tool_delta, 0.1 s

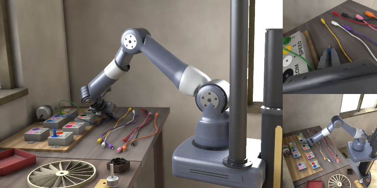R -156 442 1656, 37 61 70, 89 -1 -47, 11. Base. Camera 458, -1 20 98, 100 4 0

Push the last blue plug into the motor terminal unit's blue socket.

R503500497500500500489 B500500500
